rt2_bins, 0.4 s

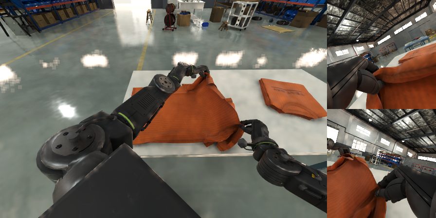R 530 -37 943, 46 48 -75, 86 -4 50, 0, tips 13 37 105, 19 46 107, 4 45 106, -10 38 102, -23 40 92. L 792 244 942, 43 -47 -77, -79 21 -57, 0, tips 11 -42 101, 17 -48 105, 2 -49 106, -10 -41 103, -23 -43 92. Base. Head 40 48. Camera 115 51 1340, 51 43 -74, 64 -77 0

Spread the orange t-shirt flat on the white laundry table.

0 128 128 124 128 128 128 255 128 128 128 128 128 128 128 128 128 128 128 128 128 128 128 128 128 123 128 128 128 255 128 128 128 128 128 128 128 128 128 128 128 128 128 128 128 128 128 128 128 128
